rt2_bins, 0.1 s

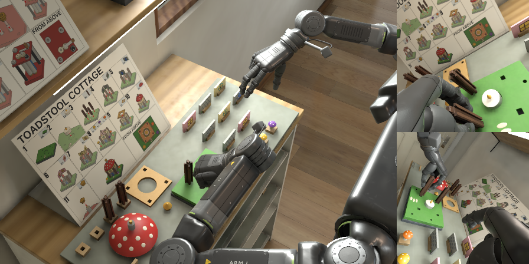R 431 -250 1036, 13 28 -95, 40 86 31, 96, tips 15 -12 123, 24 105 124, 6 106 125, -10 40 66, -21 39 60. L 412 44 951, 2 -2 -100, -98 -19 -2, 12, tips 15 -31 125, 25 -57 126, 7 -59 126, -10 -43 56, -22 -42 51. Base. Camera 41 686 2014, 35 -55 -76, -84 -54 0

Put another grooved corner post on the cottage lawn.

0 128 128 128 128 128 128 0 128 128 128 128 128 128 128 128 128 128 128 128 128 128 128 128 128 127 128 128 128 254 128 128 128 128 128 128 128 128 128 128 128 128 128 128 128 128 128 128
